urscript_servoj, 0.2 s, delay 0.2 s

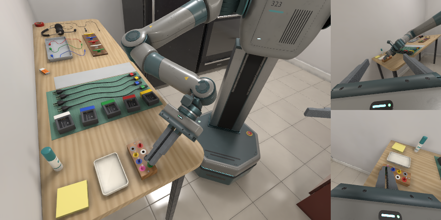R joints 60 48 -77 114 13 -92 -86, 703 -350 46, 70 -41 -58, -50 -86 0, 6. L joints 33 31 -22 108 107 -58 128, 598 51 216, 14 -99 -7, -99 -14 -8, 128. Torso joints 660. Camera 965 -260 514, -71 -16 -69, -27 96 6
servoj([1.0401, 0.8306, -1.3522, 1.9824, 0.2270, -1.6124, -1.5040]) # right
rq_move(243) # right
servoj([0.5717, 0.5424, -0.3913, 1.8770, 1.8628, -1.0185, 2.2287]) # left
rq_move(0) # left
set_torso([0.660])

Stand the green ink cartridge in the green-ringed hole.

servoj([0.9906, 0.8140, -1.4138, 1.9966, 0.0121, -1.6415, -1.4358]) # right
rq_move(255) # right
